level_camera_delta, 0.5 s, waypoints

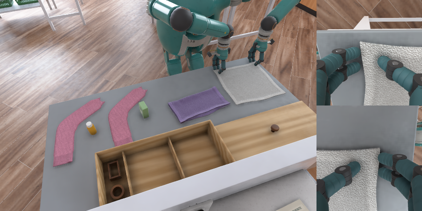R 314 749 914, 1 100 -2, -23 2 97, 24, tips 0 -21 145, 12 20 146, -12 20 146. L 540 749 973, 0 100 -2, 24 -2 -97, 23, tips 0 20 145, 12 -20 147, -12 -20 146. Base. Camera 767, -4 75 65, 100 5 0

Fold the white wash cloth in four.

R500502497500500500490t500504500i500494500m500495500 L501502498501500500491t500496500i500506500m500505500 B500500500
